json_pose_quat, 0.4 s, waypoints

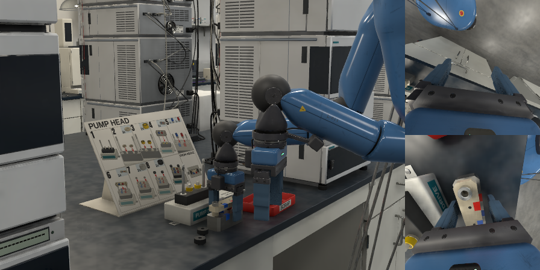R 473 -60 33, 0 0 -100, -95 31 0, 68. L 264 287 182, 0 0 -100, 0 100 0, 94. Base. Camera 16 1274 506, 36 -92 -18, -93 -37 0
{"right": {"position": [0.473, -0.060, 0.033], "rotation": [0.001, -0.588, 0.809, 0.000], "gripper": 0.068}, "left": {"position": [0.264, 0.287, 0.182], "rotation": [0.002, 0.000, 1.000, 0.000], "gripper": 0.094}, "base": [0.000, 0.000, 0.000]}

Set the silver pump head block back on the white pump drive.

{"right": {"position": [0.473, -0.060, 0.032], "rotation": [0.002, -0.588, 0.809, 0.000], "gripper": 0.028}}
